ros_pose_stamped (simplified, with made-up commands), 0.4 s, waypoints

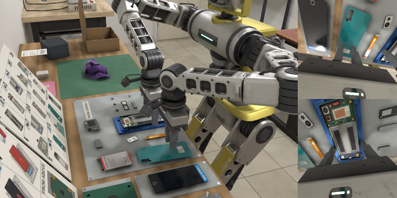R 343 44 23, 1 0 -100, -9 -100 0, 80. L 359 233 49, 0 0 -100, -9 -100 0, 23. Base. Camera 694 853 596, -34 -80 -50, -92 39 0
right_pose: {position: {x: 0.3429, y: 0.0444, z: 0.0231}, orientation: {x: 0.999, y: -0.046, z: 0.003, w: 0.000}}
right_gripper: {position: 0.0795}
left_pose: {position: {x: 0.3588, y: 0.2327, z: 0.0493}, orientation: {x: 0.999, y: -0.045, z: -0.001, w: 0.001}}
left_gripper: {position: 0.0230}
base: {forward: 0.0000, left: 0.0000, turn_left: 0.000}

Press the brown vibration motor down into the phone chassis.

right_pose: {position: {x: 0.3384, y: 0.0425, z: 0.0359}, orientation: {x: 0.999, y: -0.046, z: 0.003, w: 0.000}}
left_pose: {position: {x: 0.3588, y: 0.2327, z: 0.0496}, orientation: {x: 0.999, y: -0.045, z: -0.001, w: 0.002}}
base: {forward: 0.0000, left: -0.0001, turn_left: 0.000}
